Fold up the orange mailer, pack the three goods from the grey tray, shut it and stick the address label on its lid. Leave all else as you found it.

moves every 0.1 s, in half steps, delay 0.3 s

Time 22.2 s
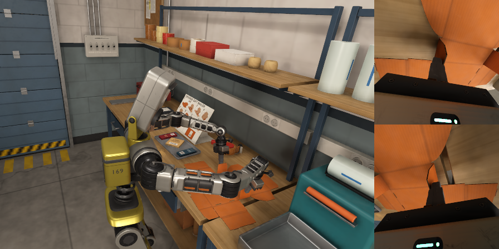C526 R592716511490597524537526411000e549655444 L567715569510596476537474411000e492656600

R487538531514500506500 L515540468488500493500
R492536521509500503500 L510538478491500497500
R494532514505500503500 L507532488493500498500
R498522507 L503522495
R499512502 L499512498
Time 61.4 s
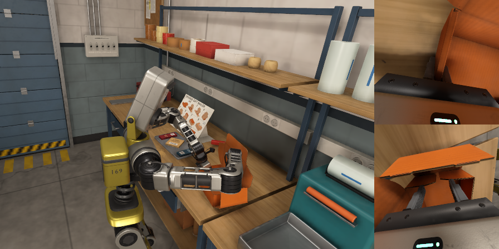C526 R566711502500600499408500462060e548643434 L547726557539591514536499407011e488651604

hold
L506502498502500499510
L506494498502500499508
L507494496
L505500496501498498481
hold
L504500499
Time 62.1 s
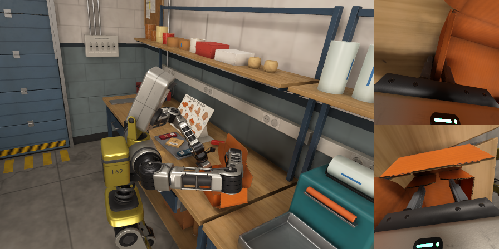C526 R566711502500600499408499461060e548643434 L548725557539591515535500407019e488650604

L502496501
L502494501500498500500
L502496501
L502498501
hold
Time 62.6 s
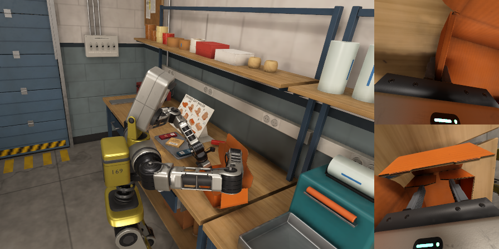C526 R566711502500600499408499461060e548643434 L548725557540591515535500406009e488650604

hold
L502508501498498499507
L502516501
L502522501
L502524501501498502507
L502530501
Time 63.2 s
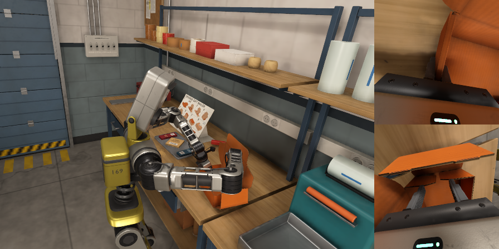C526 R566711502500600499408499461060e548643434 L548724557540591515535500406009e488650604

L501532502501500502507
L502532501
hold
hold
L502528501
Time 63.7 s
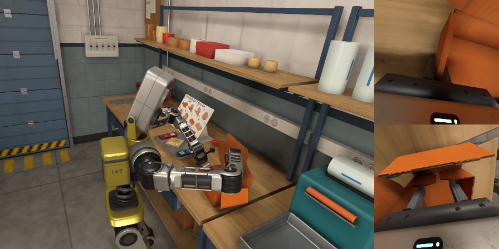C526 R566711502500600499408500461059e548643434 L548726557540591514536499407010e488651604

L502518501
L502510501
hold
L502508501
hold
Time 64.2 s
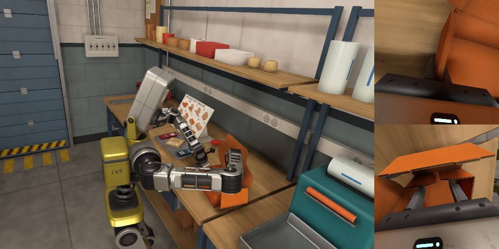C526 R566711502500600499408499461059e548643434 L548726557539591514536499407010e488651604

hold
R498498494 L502508501502500499490
R495462491
R493432490
R490420486502496499488 L502508501501498498500
R492426475508480498500
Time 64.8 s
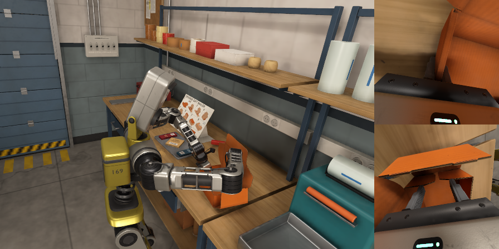C526 R566709501498600498408498461062e548643434 L548726557539591514535500406010e488651604

R497434463515462495500
R505450448520444492500
R510466438526430490500
R519484433528426489500
R526502434530424489500
